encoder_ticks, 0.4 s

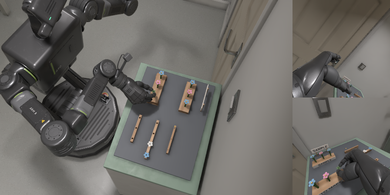R joints 113 16 -94 118 -135 86 -29, 494 76 96, 38 59 -72, 86 -51 4, 2, tips 15 34 124, 16 58 125, 6 44 72, -10 41 64, -21 39 58. L joints 18 48 79 138 93 -89 84, 285 397 291, 69 -72 -9, -72 -67 -21, 96, tips 15 12 123, 21 -106 124, 4 -106 125, -13 -107 122, -28 -104 102. Torso joints 198. Base. Camera 745 -391 1240, -21 35 -92, 85 53 1
3333,2236,975,3392,517,3021,1723,2,15,34,124,16,58,125,6,44,72,-10,41,64,-21,39,58,2258,2594,2951,3614,3102,1036,2999,96,15,12,123,21,-106,124,4,-106,125,-13,-107,122,-28,-104,102,198,0,0,2048

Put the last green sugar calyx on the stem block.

3323,2227,966,3384,503,3018,1729,0,15,36,123,16,57,125,6,44,72,-10,41,64,-22,39,59,2258,2594,2951,3615,3102,1036,3000,96,15,12,123,21,-106,124,4,-106,125,-13,-107,122,-28,-104,102,198,0,0,2048
